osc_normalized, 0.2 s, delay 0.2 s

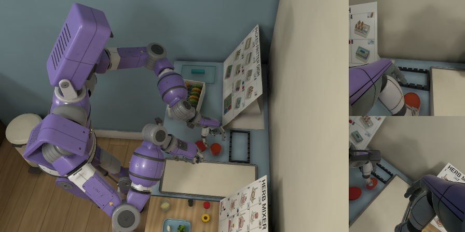R 435 -100 183, -1 0 -100, 100 -1 -1, 63, tips 15 8 125, 23 86 125, 6 85 126, -10 40 66. L 544 43 78, 20 -41 -89, -90 -44 0, 40, tips 14 -9 124, 15 -84 126, 6 -44 74, -10 -41 66. Base. Camera 512 -770 1395, -9 58 -81, 100 5 -8

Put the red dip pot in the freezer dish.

[0.000, 0.000, 0.000, 0.000, 0.000, 0.000, -0.31, 0.000, 0.000, 0.000, 0.000, 0.000, 0.000, 0.000, 0.000, 0.000, 0.000, 0.000, 0.000, 0.002, -0.009, -0.073, 0.000, 0.000, 0.000, 0.17, 0.000, 0.000, 0.000, 0.000, 0.000, 0.000, 0.000, 0.000, 0.000, 0.000, 0.000, 0.000, 0.000, 0.000, 0.000]
